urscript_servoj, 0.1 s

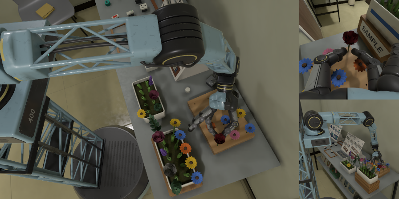R joints -9 92 19 66 109 -78 73, 703 36 127, -11 -80 -59, -99 12 2, 12, tips 0 -19 175, 30 121 160, 0 17 178, -30 121 160. Torso joints 885. Camera 568 -251 1094, -16 42 -90, 99 4 -16
servoj([-0.1554, 1.6136, 0.3394, 1.1579, 1.8990, -1.3658, 1.2724])
rq_move(235)
set_thumb([0.000, -0.019, 0.175])
set_index([0.030, 0.121, 0.160])
set_middle([0.000, 0.017, 0.178])
set_ring([-0.030, 0.121, 0.160])
set_torso([0.885])

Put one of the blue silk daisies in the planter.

servoj([-0.1732, 1.5738, 0.3598, 1.1779, 1.9188, -1.3997, 1.2717])
rq_move(234)
set_index([0.030, 0.124, 0.158])
set_middle([0.000, 0.016, 0.178])
set_ring([-0.030, 0.124, 0.158])
